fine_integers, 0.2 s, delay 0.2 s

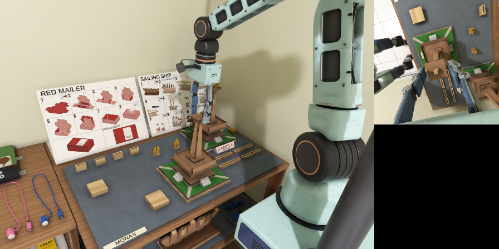R 458 -1 286, 0 0 -100, 100 0 0, 57. Base. Camera -141 525 674, 69 -55 -48, -59 -81 8
45845,-146,28642,-22205,-22199,74,5712,0,0,0

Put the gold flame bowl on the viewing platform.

45795,-156,29221,-22215,-22204,-65,6375,-1,9,0
